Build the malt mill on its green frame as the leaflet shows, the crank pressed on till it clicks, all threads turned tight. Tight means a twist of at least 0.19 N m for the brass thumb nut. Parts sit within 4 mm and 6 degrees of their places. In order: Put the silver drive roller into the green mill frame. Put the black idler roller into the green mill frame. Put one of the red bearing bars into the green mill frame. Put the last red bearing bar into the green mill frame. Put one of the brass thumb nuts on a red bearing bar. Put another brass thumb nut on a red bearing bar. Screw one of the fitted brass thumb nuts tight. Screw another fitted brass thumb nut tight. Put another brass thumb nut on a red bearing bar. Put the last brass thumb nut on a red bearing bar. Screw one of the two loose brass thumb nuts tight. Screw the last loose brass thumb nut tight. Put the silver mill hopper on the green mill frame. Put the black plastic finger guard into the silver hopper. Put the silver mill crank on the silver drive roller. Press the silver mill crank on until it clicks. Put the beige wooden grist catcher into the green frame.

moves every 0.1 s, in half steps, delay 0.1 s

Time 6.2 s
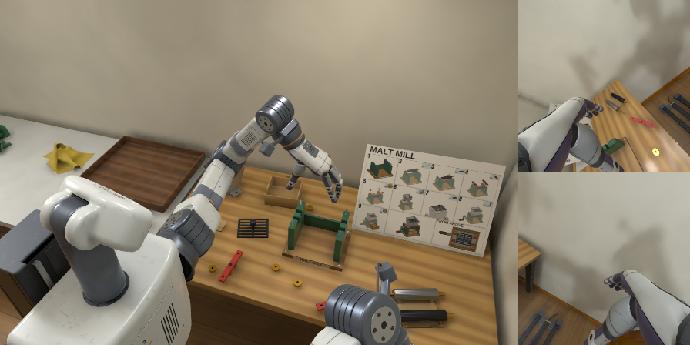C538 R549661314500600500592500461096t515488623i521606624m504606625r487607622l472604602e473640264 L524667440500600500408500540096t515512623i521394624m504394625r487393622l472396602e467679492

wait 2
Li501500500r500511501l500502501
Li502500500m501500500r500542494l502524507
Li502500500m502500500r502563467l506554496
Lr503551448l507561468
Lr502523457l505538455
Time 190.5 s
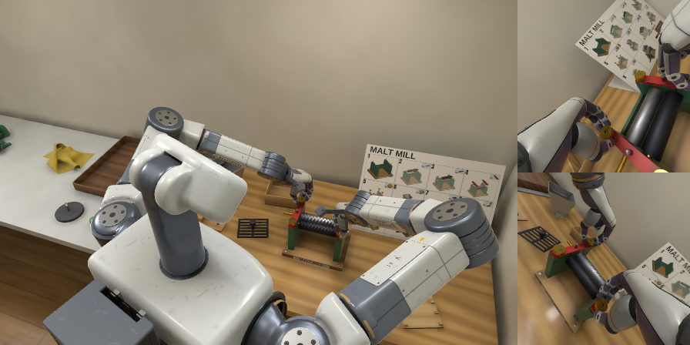C538 R551724457498600500509501600017t515531624i524562625m506563625r490543556l478542551e580633368 L524724495504600503417505444017t516470624i524437625m506440625r490457556l478458551e427642481

R503502500500554500500 L501504499500552500500e504470496
R503502500500554500500 L501504499499550499500
R501502499500550500500 L503504500500548500500e491516503
R501504499500546500500 L503504500500546500500e474556508
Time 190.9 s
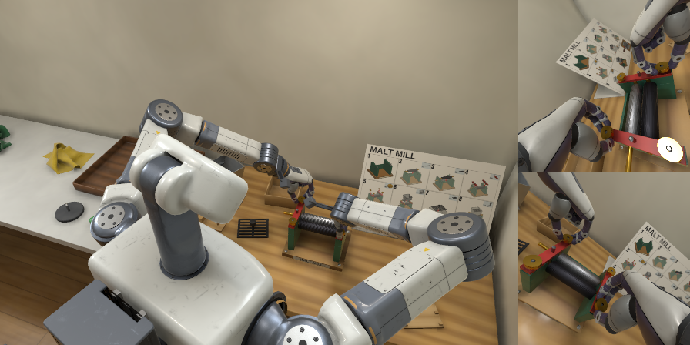C538 R551724457497600501544500590017t515531624i524563625m506562625r490543556l478542551e581639370 L525724495504600502403505476017t515470624i524437625m506440625r490457556l478458551e427639480

R500504500499544499500 L503504500500546500500e473582509
R500502500497544500500 L501504499500544500500e479582504
R500504500499544501500 L501504499500544500500e489576500
R501504499500558500500 L503504500499558501500e507588493
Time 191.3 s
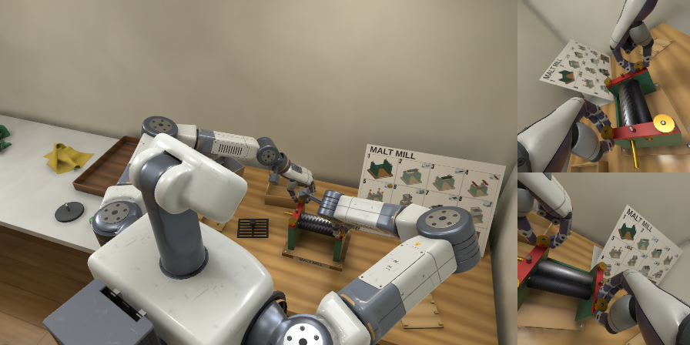C538 R551724457498600502570500572017t515531624i524563625m506562625r490543556l478542551e577640375 L525724495505600501400505507017t516471624i524437625m506440625r490457556l478458551e423654481

R500502500500574500500 L503502500499576501500e534596487
R500504500499582501500 L503504500497584500500e558580480
R500502500499570501500 L501504499497570500500
R500502500499552501500 L501504499497552500500
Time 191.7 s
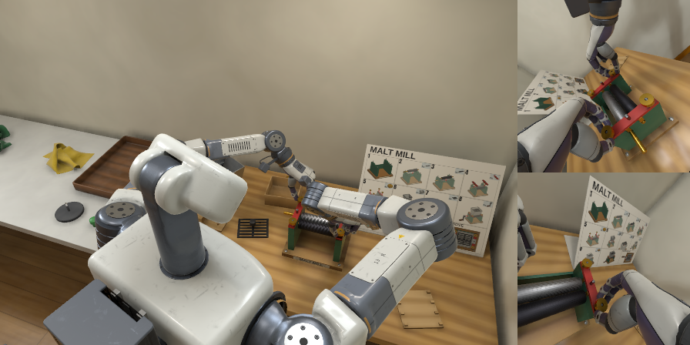C538 R551724457499600503596501527017t515531624i524563625m506562625r490543556l478542551e570643385 L525724495504600498417505556017t516471624i524437625m506441625r490457556l478458551e432669479

R500502500499528499500 L500504497500528500500t500480494
hold
hold
hold
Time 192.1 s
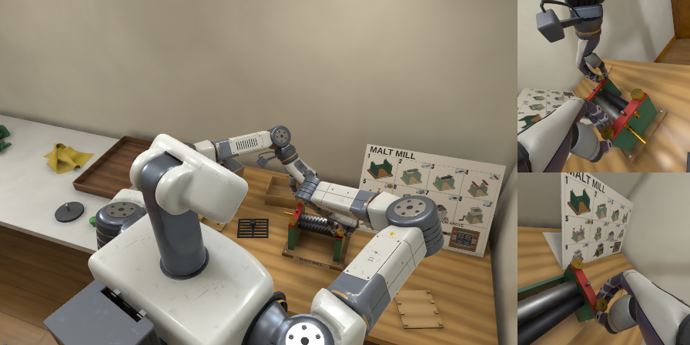C538 R551724457500600502599500515017t515531624i524563625m506562625r490543556l478542551e568645387 L525724495504600497425505566017t515471624i524437625m506440625r490457556l478458551e436669478

L500500500500500500500
hold
hold
hold
R501502499499502501500t501512497i499493498m500495498 L500502500499502501500t501488497i498507498m500504499
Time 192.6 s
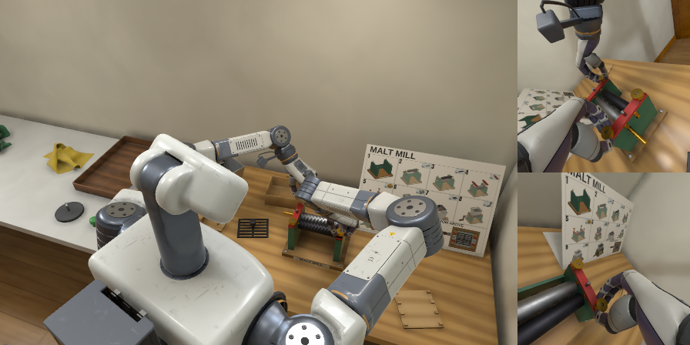C538 R551724457500600502599500515017t515531624i524563625m506562625r490543556l478542551e568645387 L525724495505600497425505566017t515471624i524437625m506440625r490457556l478458551e436669478

Rt500502500i500499500m500499500 L500504500t500498500i500501500m500501500
R500502500500486500500t500498500i500502500m500502500 L500504500500488503500t500502500i500498500m500498500
R500502500500466500500t500497500i500504500m500504500 L499502499503468503500t500503500i500496500m500496500
R500500500500440500500t500495500i500506500m500506500r500499501l500499501 L499500499503442503500t500505500i500494500m500491500r500501501l500501501e438482513
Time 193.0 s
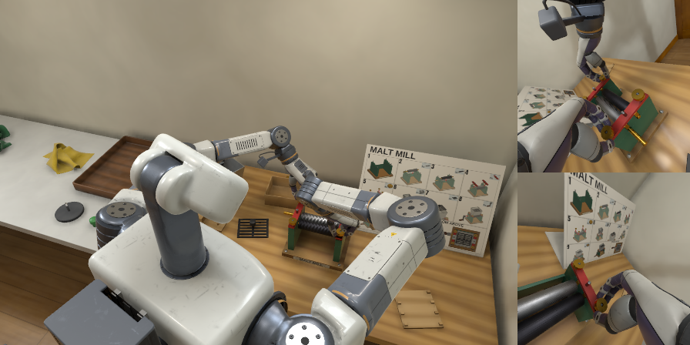C538 R551724457499600502597500525022t515528625i524565625m506564625r490543556l478542551e570644386 L525724495503600498419504558022t515473625i524435625m506438626r490457556l478458551e433669478

R500498500500422500500t500495500r500500503 L499498499501422501500t500505500m500491500r500501502l501503503e433456517
R500496500499416499500t500497500i499502500r500498506l501498505 L499496499500416500500t500502500m500494500r500502506l500501504e443424516
R500498500499426499500t500499500r500499503l501499504 L499496496499426501500m500499500r500501504l500501503e469420511
R500498500500436500500r500497504l501498504 L499498499499436501500t500499500r500503504l500500505
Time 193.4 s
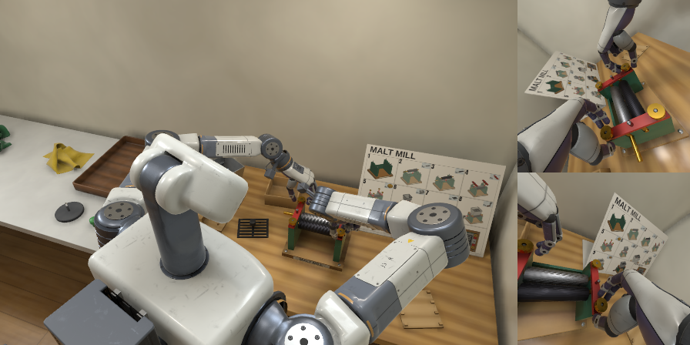C538 R551724457500600500570500572030t515524625i524569625m506569625r490541561l478540555e577641376 L525724495502600500400502508032t515477625i524430626m506430626r490459560l478460554e423656481

R501500499501440501500r500498504l500500504e525490459 L500500500499438501500t500499500r500502503
R501498501503442500500 L501500499499440501500r500501503l501500504e510446499
R500498500501440499500l501500502 L501498496499438501500r500500502
R500498500500438500500r500501501l501500501 L500498497499436501500r500500502
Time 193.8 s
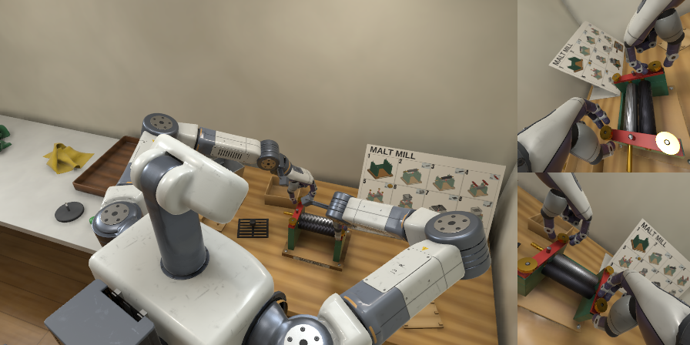C538 R551724457500600500533500594030t515524625i523569625m506569625r490539565l478539559e581639369 L524724494500600500406500466031t515476625i524430626m506431626r490461564l479461559e424646481

R501500499500436500500r500501501e503472486 L503498500499434501500r500499501
R500502500500440500500 L501500501500438500500r500499501
R500498500500446500500 L501500501500444500500r500499501
R501498501500450500500 L500500500500450500500
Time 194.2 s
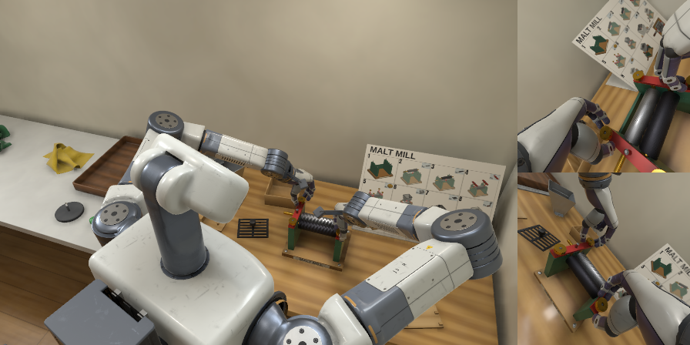C538 R551724457500600500492500600030t515524625i523569625m506569625r490540566l479539559e581633367 L525724494500600500429500429030t515476625i524430626m506431626r490460565l479461559e428647481

R501498501500452500500e512528489 L501500499500452500500e534500495
R501502501500454500500e525570476 L501500499500454500500
R501502499500450500500e526594472 L503500500499450501500
R500500500500440500500e516610479 L503500500499442501500e527502493
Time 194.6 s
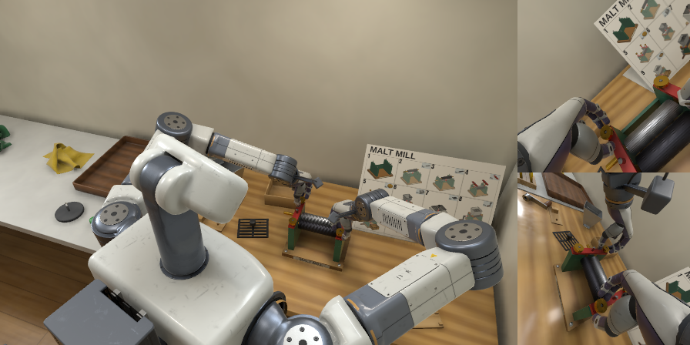C538 R551723457500600500459500591030t515524625i523569625m506569625r490540566l479539559e585644363 L525723494500600500458500409030t515476625i524430626m506431626r490460566l479461559e435647480

R500500500500430500500e502612493 L501502499499432501500
R500502500500424500500e484606515 L500502500501426501500
R501500501500408500500e464584546 L503500500501410501500
R501502501500390500500 L501500501499392501500
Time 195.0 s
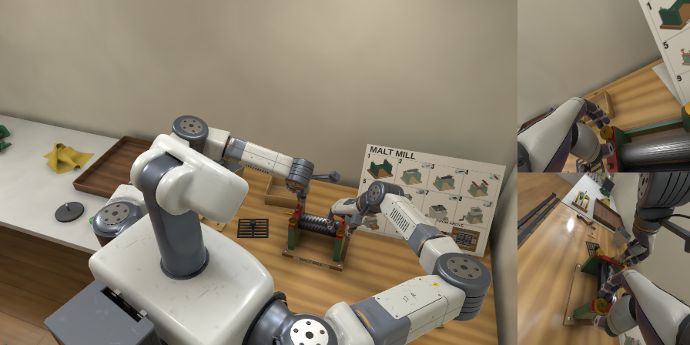C538 R551723457500600499417501556030t515524625i523569625m506569625r490540566l479539559e582665367 L525723494500600500511500401030t515476625i524430626m506431626r490460566l479461559e448649476

R500500503501380501500 L501502501499382501500
R497500503500380500500e416486614 L501502501500382500500e590536449
R497498503500406500500 L500502500500408500500
R499494501500436497500 L499500499500438500500
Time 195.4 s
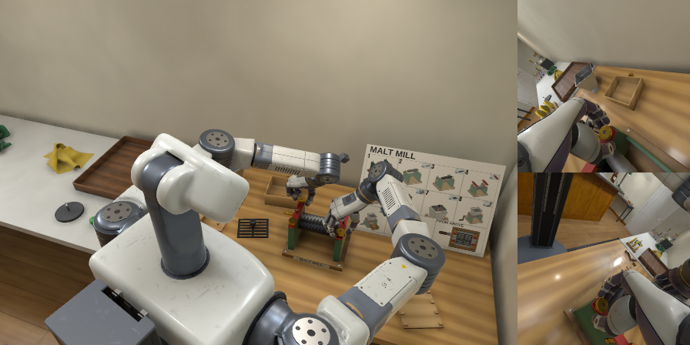C538 R551724457499600500402499481030t515524625i523569625m506569625r490540566l479539559e567666387 L525723494500600500578500437030t515476625i524430626m506431626r490460566l479461559e465656468

R501496499500470497500 L499500499499470501500
hold
R503500500499498499500
hold
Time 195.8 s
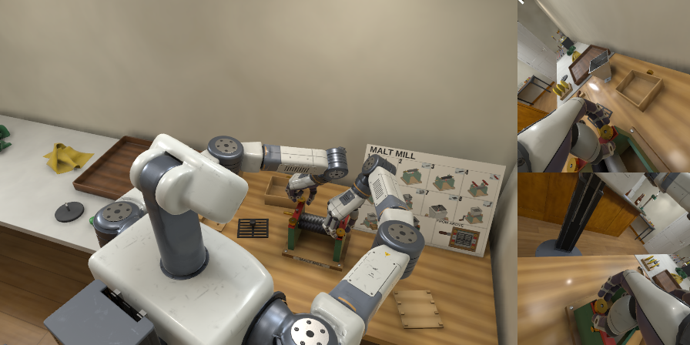C538 R551723457499600500405499468030t515524625i523569625m506569625r490540566l479539559e563665390 L525723494500600499586500448030t515476625i524430626m506431626r490460566l479461559e468658466

L499500501
Rt500506500i500496500m500495500 Lt500495500i500506500m500506500
Lt500494500
R500500500t500506500i500496500m500495500 Li500506500m500506500
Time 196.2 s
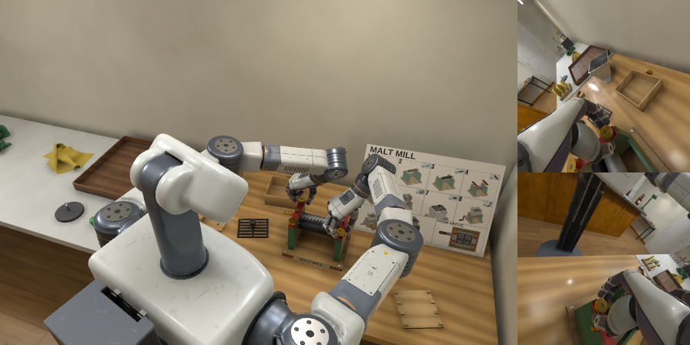C538 R551723457500600500405500468023t515528625i523566625m506566625r490540566l479539559e563665391 L525723494500600499585500448023t515472625i524434626m506435626r490460566l479461559e468658466

Rt500505500i500496500m500495500 Lt500495500i500504500
Rt500500499i500496500m500500499 Lt500498499i499503499m500503499
Rt500500499i500498500m500500499 Lt501490497i499506498m500506497r500500499l500500499
Rt500510497i500498499m500496498 Lt501483495i498509497m500509496r500500497l500500497
Rt501518496i499495498m500492498r500500497l500500498 Lt502480494i498511497m500510496
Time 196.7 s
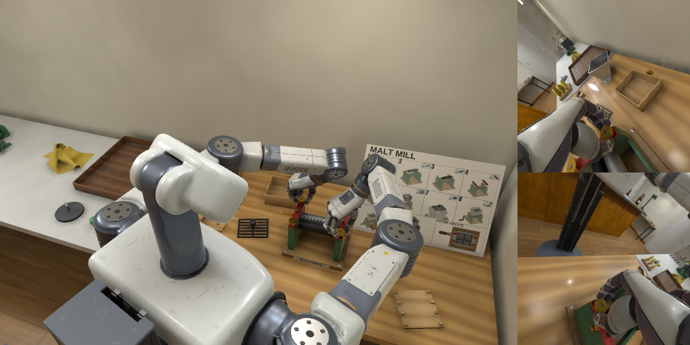C538 R551723457500600500405500468020t515529624i524563625m506564625r490540566l479539559e563665391 L525724494500600499585500448018t515470624i524437625m506437625r490460565l479461558e468658466

Rt501517496i499494498 Lm500510496r500500497l501500497
Rr500500497l501500497 Lr500500497l501499498
R500500500500502500500i499493498m500492497r500500497 L500500500501502499500l501499498
R500500500500504500500t501516495l501501498 L500500500501504499500t501481493r500500497l500500498
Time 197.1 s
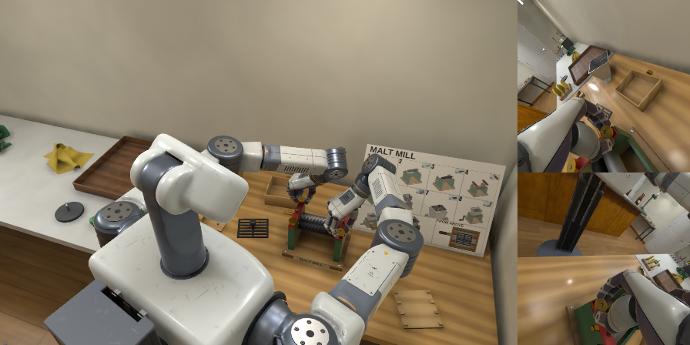C538 R551723457500600500405500468018t515530625i524563625m506564625r490540562l479539556e563665391 L525724494500600499585500448017t516469624i524437626m506437625r491460561l479460555e468658466

R500500500500508500500r500500497l500500498 L500500500500508500500
R500500500500520500500l500500498 L500500500500520500500r500499497l500500498
R499500499500536500500t501517495m499491497r500501497l500500498e537500464 L500500500500536500500
R499500499501568499500i499492498l500501498 L500498500500568500500e454472530
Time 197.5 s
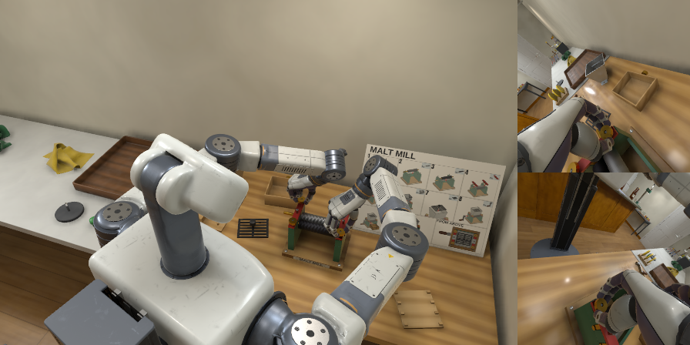C538 R551723457500600500402500482018t515531624i524563625m506564625r490540559l479540554e567665387 L525724494500600500577500436017t515469624i524437626m506437625r491459558l479460553e465657468

R500500500501596499500m499491496r500501498l500501498 L500498500500596500500r499499498l500499499
R500500497501610501500t502518494m500491496r500501498 L500498500500610500500
R500500500501610501500t503520493i498491497m500490496l500501499e561490405 L500498500500610500500e414470538
R500500500501600501500r500501499l500501499e547468427 L499498499500600500500t502481494r500498499l500499499
